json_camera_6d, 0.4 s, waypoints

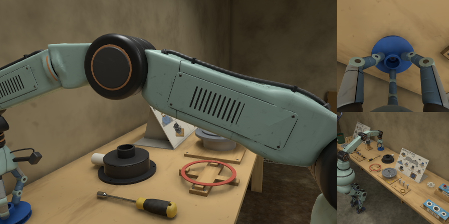R -388 223 593, 4 97 23, -38 23 -90, 44, tips 0 -30 147, 25 15 147, -28 16 147. Base. Camera 372, -4 -97 -23
{"arm": {"position": [-0.388, 0.223, 0.593], "rotation": [0.925, 0.052, -0.376, -0.378, 0.225, -0.898], "gripper": 0.044, "thumb": [0.000, -0.030, 0.147], "index": [0.025, 0.015, 0.147], "middle": [-0.028, 0.016, 0.147]}, "base": [0.000, 0.000, 0.000]}

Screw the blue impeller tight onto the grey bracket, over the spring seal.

{"arm": {"position": [-0.388, 0.223, 0.593], "rotation": [0.925, 0.052, -0.377, -0.378, 0.227, -0.897], "gripper": 0.021, "thumb": [0.000, -0.015, 0.142], "index": [0.007, 0.004, 0.140], "middle": [-0.011, 0.007, 0.141]}, "base": [0.000, 0.000, 0.000]}
